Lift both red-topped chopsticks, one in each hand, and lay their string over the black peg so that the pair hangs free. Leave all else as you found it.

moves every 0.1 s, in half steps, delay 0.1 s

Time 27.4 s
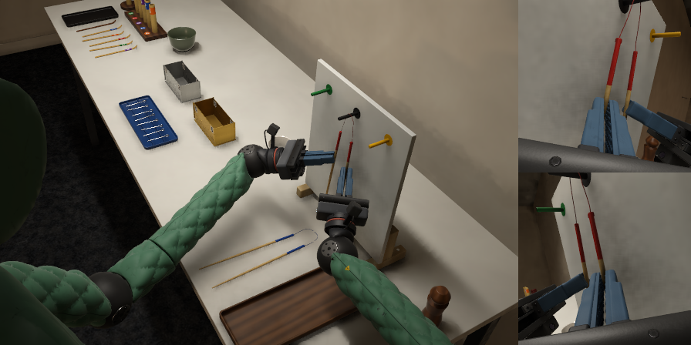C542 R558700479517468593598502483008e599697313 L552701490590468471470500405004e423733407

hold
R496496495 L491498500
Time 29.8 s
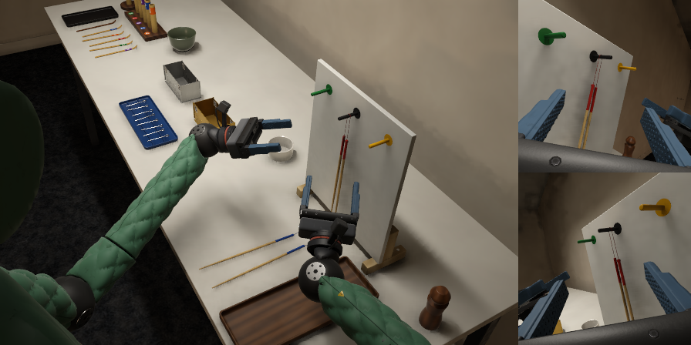C542 R545685452517468593598501483088e606692296 L522686492590468471469500405088e402738408

hold
hold
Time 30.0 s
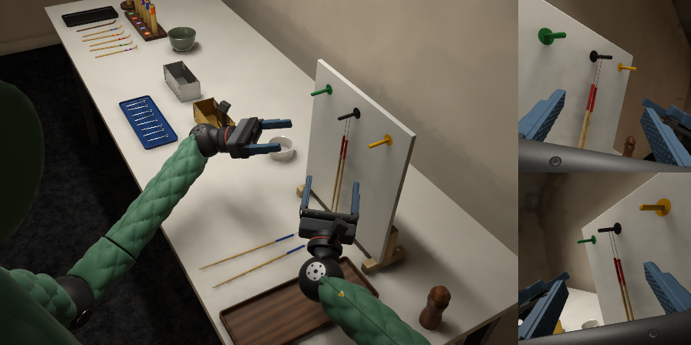C542 R545685452517468593598501483088e606692296 L522686492590468471469500405088e402738408

done
